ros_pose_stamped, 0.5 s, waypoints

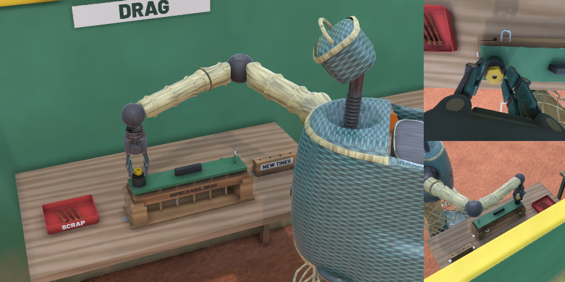R 801 -129 980, 0 0 -100, -92 -39 0, 44. Camera 27 1431 2116, 25 -82 -51, -96 -29 0
pose: {position: {x: 0.8010, y: -0.1290, z: 0.9797}, orientation: {x: -0.835, y: 0.550, z: 0.003, w: 0.001}}
gripper: {position: 0.0438}

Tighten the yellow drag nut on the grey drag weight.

pose: {position: {x: 0.8013, y: -0.1288, z: 0.9796}, orientation: {x: -0.996, y: 0.085, z: 0.006, w: 0.002}}
